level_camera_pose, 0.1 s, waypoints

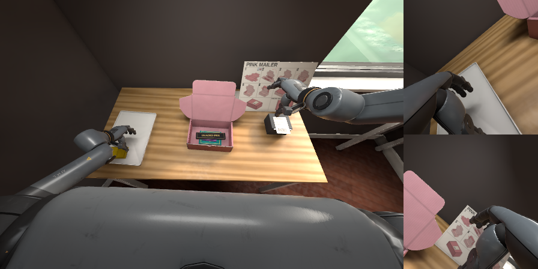R 292 403 377, -2 95 31, -7 -31 95, 96, tips 17 -13 122, 29 105 124, 6 107 124, -18 107 121. L -378 631 309, 1 100 -3, -3 -3 -100, 82, tips 17 3 124, 28 -96 125, 6 -96 125, -17 -96 121. Base. Head 3 61. Camera 1540, 0 88 48, 100 0 0
R573601344498595531493469595096t500500500i500500500m500500500r500500500 L406658327501600497497497400082t500500500i500500500m500500500r500500500 B500500500 E500500

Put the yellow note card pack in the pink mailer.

R573601344498595531492469595096i500502499 L382662320500600497498497400082 E500498
